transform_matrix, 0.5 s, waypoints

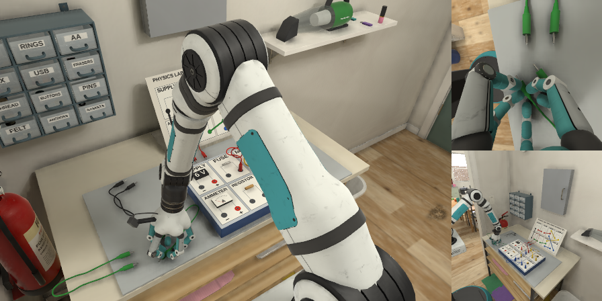R 497 110 15, -14 26 -96, 46 -84 -29, 36, tips 0 -26 132, 11 -3 140, 15 21 132, -15 21 133, -11 -4 140. Base. Camera -35 255 811, 66 -41 -63, -52 -85 1
matrix: 0.877 0.460 -0.141 0.497 0.481 -0.839 0.256 0.110 0.000 -0.292 -0.956 0.015; gripper: 0.036; thumb: 0.000 -0.026 0.132; index: 0.011 -0.003 0.140; middle: 0.015 0.021 0.132; ring: -0.015 0.021 0.133; little: -0.011 -0.004 0.140
base: 0.000 0.000 0.000

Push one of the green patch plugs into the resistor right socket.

matrix: 0.877 0.460 -0.140 0.497 0.481 -0.839 0.255 0.109 0.000 -0.291 -0.957 0.049; gripper: 0.037; thumb: 0.000 -0.026 0.133; index: 0.001 0.000 0.134; middle: 0.016 0.021 0.133; ring: -0.016 0.021 0.133; little: -0.002 0.000 0.135
